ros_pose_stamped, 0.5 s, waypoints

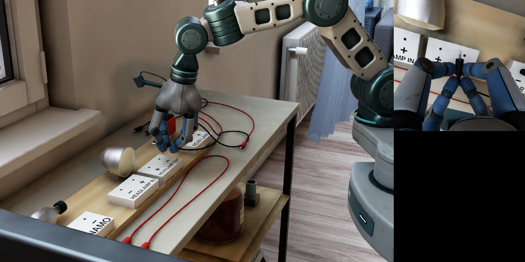R 576 -101 86, 18 -3 -98, -80 -59 -13, 16, tips 0 -20 157, 19 0 158, 0 15 156, -14 0 155. Base. Camera 517 1042 576, 0 -93 -37, -100 0 0
pose: {position: {x: 0.5764, y: -0.1005, z: 0.0861}, orientation: {x: -0.887, y: 0.452, z: -0.089, w: 0.028}}
gripper: {position: 0.0156}
thumb: {thumb_x: 0.0000, thumb_y: -0.0198, thumb_z: 0.1574}
index: {index_x: 0.0187, index_y: 0.0000, index_z: 0.1578}
middle: {middle_x: 0.0000, middle_y: 0.0149, middle_z: 0.1558}
ring: {ring_x: -0.0138, ring_y: 0.0000, ring_z: 0.1552}
base: {forward: 0.0000, left: 0.0000, turn_left: 0.000}

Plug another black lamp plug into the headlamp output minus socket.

pose: {position: {x: 0.5810, y: -0.1029, z: 0.0906}, orientation: {x: -0.908, y: 0.420, z: -0.005, w: 0.000}}
gripper: {position: 0.0011}
thumb: {thumb_x: 0.0000, thumb_y: -0.0150, thumb_z: 0.1556}
index: {index_x: 0.0104, index_y: 0.0000, index_z: 0.1543}
middle: {middle_x: 0.0000, middle_y: 0.0119, middle_z: 0.1545}
ring: {ring_x: -0.0119, ring_y: 0.0000, ring_z: 0.1544}
